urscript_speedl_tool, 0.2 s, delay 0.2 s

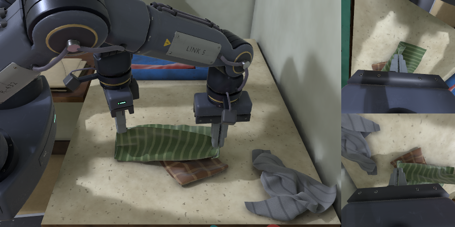R 105 508 596, 0 100 8, -100 1 -7, 3. L -113 495 631, 1 100 5, -31 -4 95, 2. Base. Camera 611, 0 59 81, 100 0 0

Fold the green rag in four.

speedl(in_tool([0.002, -0.009, 0.005, 0.00, 0.03, -0.03]), a=5) # right
rq_move(247) # right
speedl(in_tool([0.059, -0.043, 0.024, 0.00, 0.01, -0.23]), a=5) # left
rq_move(248) # left
set_base([0.000, 0.000, 0.00])
